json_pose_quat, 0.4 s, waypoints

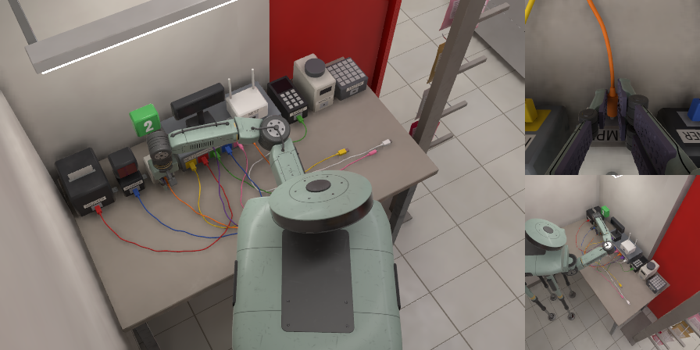R 493 474 43, 10 6 -99, -51 86 0, 11. Base. Camera -577 99 1771, 54 2 -84, 3 -100 -1
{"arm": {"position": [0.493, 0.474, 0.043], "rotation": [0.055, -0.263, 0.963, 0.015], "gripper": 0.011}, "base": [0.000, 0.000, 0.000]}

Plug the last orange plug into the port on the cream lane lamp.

{"arm": {"position": [0.507, 0.483, 0.043], "rotation": [0.058, -0.264, 0.963, 0.016], "gripper": 0.000}}
